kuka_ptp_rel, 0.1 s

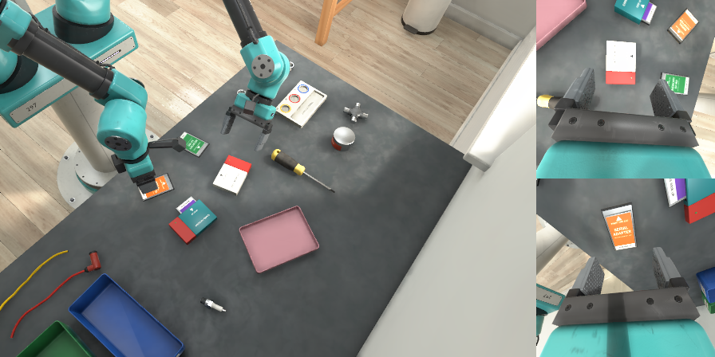R joints -16 44 103 -29 43 -27, 629 -120 896, 0 0 -100, 91 -41 -1, 76. L joints -3 52 74 32 49 82, 741 115 908, 13 -69 -71, -98 -19 0, 87. Camera 1104 -303 1708, -26 40 -88, 76 64 7

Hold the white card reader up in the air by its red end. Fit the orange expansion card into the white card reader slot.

R: PTP_REL {A1 0.24, A2 0.75, A3 0.29, A4 -0.69, A5 -0.97, A6 0.64}
L: PTP_REL {A1 0.28, A2 0.35, A3 0.87, A4 2.98, A5 -2.77, A6 -1.31}
